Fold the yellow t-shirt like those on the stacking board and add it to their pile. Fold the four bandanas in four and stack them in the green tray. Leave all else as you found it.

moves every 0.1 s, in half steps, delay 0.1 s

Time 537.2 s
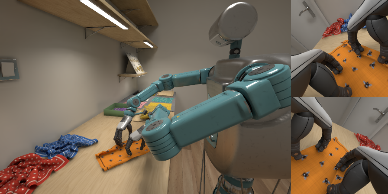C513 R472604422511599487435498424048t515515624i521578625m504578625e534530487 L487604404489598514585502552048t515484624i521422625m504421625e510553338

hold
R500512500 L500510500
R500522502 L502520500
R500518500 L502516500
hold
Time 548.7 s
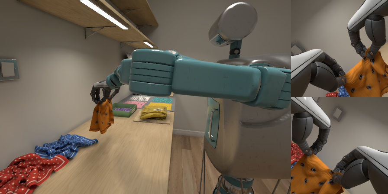C513 R448546436466593487406466504001t516542623i521557624m504558624e539492491 L444546413473593525588534466000t516457622i521444624m504443624e502507323

hold
hold
hold
hold
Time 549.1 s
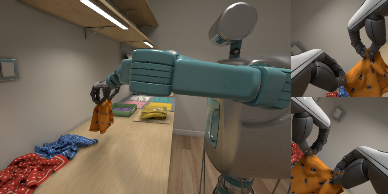C513 R448546436466593487406466503001t516542623i521557624m504558624e539492491 L444546413473593525588534466000t516457622i521444624m504443624e502507323

hold
R511496498 L511496498
R521490497 L522490495
R537482492e518478512 L537482492
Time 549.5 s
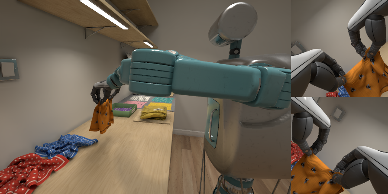C513 R450546435466593487406466503001t516542623i521557624m504558624e539492491 L445546412473593524588534466000t516457622i521444624m504443624e502507322

R550478489e521472513 L547476491
R556476491 L554474488
R554476490500500498500 L554476488500500498500e509476480
R543482492 L543482492
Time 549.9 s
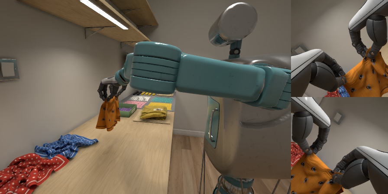C513 R458542434465593487406466504001t516542623i521557624m504558624e543487494 L454542411473593525588534466000t516457622i521444624m504443624e503504318

R530486495 L529486492
R515494497 L515494497
R504498499 L504498499
hold
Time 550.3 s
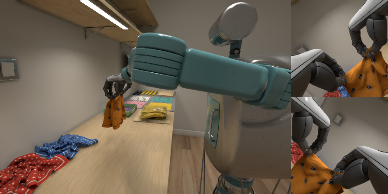C513 R465539433466593487406466503001t516542623i521557624m504558624e546484496 L460539409474593525588534466000t516457622i521444624m504443624e504501315

hold
hold
B500499500
B501495500
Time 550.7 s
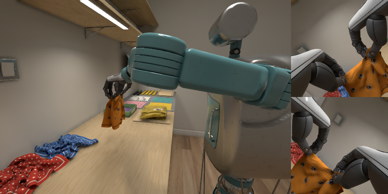C513 R465539433466593487406466503001t516542623i521557624m504558624e546484496 L460539409474593525588533466000t516457622i521444624m504443624e504501316

B501488500
B502480500
B503473500
B504466500
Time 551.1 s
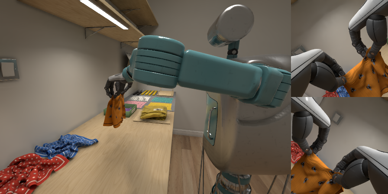C513 R466539439466593488406466503001t516542623i521557624m504558624e546484501 L461539415474593525588534466000t516457622i521444624m504443624e505501320

B504459500
B505453500
B505448500
B506443500
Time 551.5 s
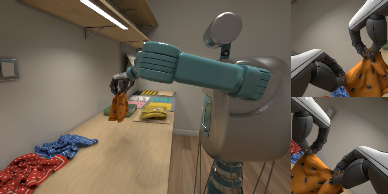C513 R468539457466593488406466503001t516542623i521557624m504558624e548484518 L463539434474593525588534466000t516457622i521444624m504443624e506501338

B507439500
B507436500
B507433500
B507431501
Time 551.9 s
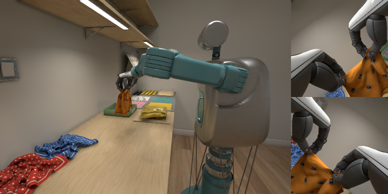C513 R470539485466593487406467503001t516542623i521557624m504558624e550484545 L465539462474593525588533466000t516457622i521444624m504443624e509501364

B507430501
B507430500
B508430500
B508432500
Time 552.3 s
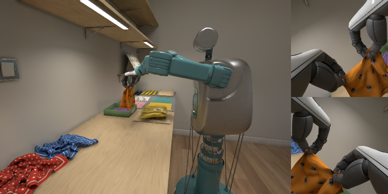C513 R473539516466593487406466503001t516542623i521557624m504558624e553484576 L468539492474593525588533466000t516457622i521444624m504443624e512501395

B507434500
B506437500
B506441500
B506446500
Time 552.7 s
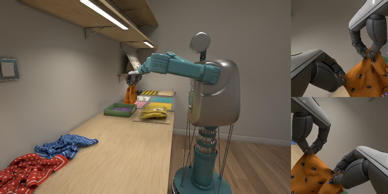C513 R476539545466593487406466503001t516542623i521557624m504558624e556484605 L471539521474593525588533466000t516457622i521444624m504443624e515501424

B505451500
B505456500
B504462500
B503469500
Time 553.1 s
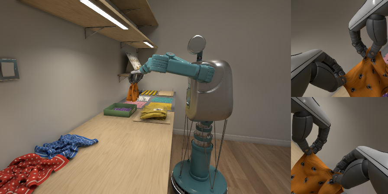C513 R478539566466593487406466503001t516542623i521557624m504558624e558484627 L473539542474593525588533466000t516457622i521444624m504443624e517501447

B502476500
L501500496502500500500 B502484500
B501491500
hold
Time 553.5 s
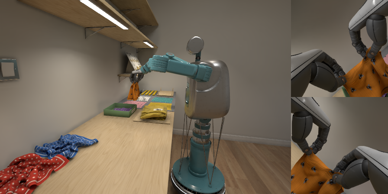C513 R478539575466593487406466503001t516542623i521557624m504558624e559484638 L474539552474593525588534466000t516457622i521444624m504443624e518501458

hold
hold
hold
hold
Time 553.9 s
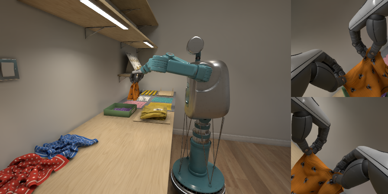C513 R478539575466593487406466503001t516542623i521557624m504558624e559484639 L474539552474593525588534467000t516457622i521444624m504443624e518501458

hold
hold
hold
hold
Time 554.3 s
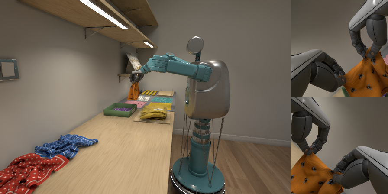C513 R478539575466593487406466503001t516542623i521557624m504558624e559484639 L474539552474593525588534467000t516457622i521444624m504443624e518501458

hold
R500502500e497510503 L500502500e498510500
R498514500e490552518 L500514500e492548500
R498530500e481600528 L498530501e483590502
